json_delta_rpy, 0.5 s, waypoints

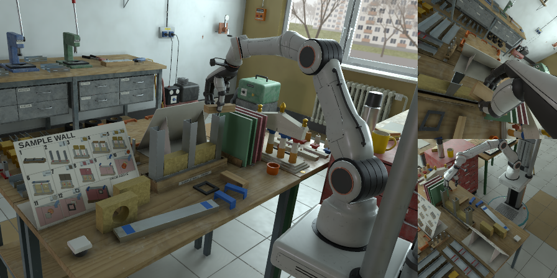R 755 -262 329, -8 1 -100, 93 -36 -8, 40, tips 22 35 176, 33 96 178, 9 96 178, -14 60 79, -31 59 72. Base. Camera -141 936 759, 56 -74 -36, -77 -63 9

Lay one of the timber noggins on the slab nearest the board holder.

{"arm": {"position": {"x": 55.7, "y": 18.7, "z": -19.6}, "rotation": {"roll": -0.3, "pitch": -4.3, "yaw": 15.6}, "grip": 0.18, "thumb": {"thumb_x": 2.7, "thumb_y": 31.1, "thumb_z": -9.4}, "index": {"index_x": -1.1, "index_y": -14.9, "index_z": -4.0}, "middle": {"middle_x": -1.4, "middle_y": -16.1, "middle_z": -5.5}, "ring": {"ring_x": -0.2, "ring_y": 0.3, "ring_z": -0.2}, "little": {"little_x": 0.9, "little_y": -0.5, "little_z": 0.6}}}
